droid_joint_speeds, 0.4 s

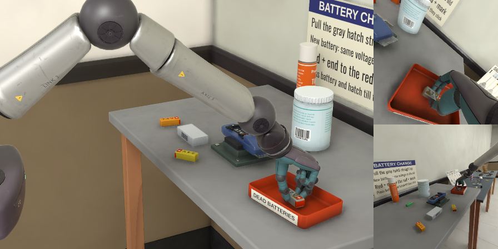R joints 12 55 18 75 -3 17 -20, 723 37 998, 0 0 -100, 96 29 0, 18, tips 15 32 124, 23 64 125, 6 64 125, -10 43 56, -22 42 51. Torso joints 798. Base. Camera 302 -1090 1633, 15 92 -37, 99 -17 -1

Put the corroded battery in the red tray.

[0.01, 0.01, 0.00, 0.00, 0.00, -0.01, -0.01, 0.66, 0.000, -0.041, 0.005, 0.000, 0.029, 0.003, 0.000, 0.027, 0.004, 0.000, 0.000, 0.008, -0.001, -0.005, 0.010, 0.000, 0.000, 0.000, 0.000]
